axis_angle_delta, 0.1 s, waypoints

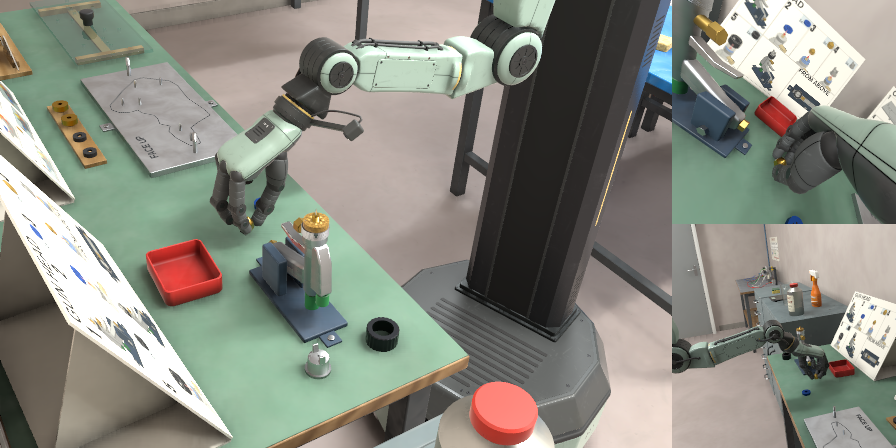R 621 -182 37, 11 -3 -99, 95 -29 11, 8, tips 20 42 148, 32 68 150, 7 70 149, -14 52 67. Base. Camera 1302 503 747, -64 -48 -60, -63 77 5

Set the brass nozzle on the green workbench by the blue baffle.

position: 0.0 0.0 -1.6; rotation: 0.29 0.92 -0.27 6.9; gripper: 0.0; thumb: 0.1 1.0 -0.3; index: -0.3 -1.0 -0.3; middle: 0.0 -0.4 -0.1; ring: 0.0 0.0 0.0
base: 0.1 0.0 0.0
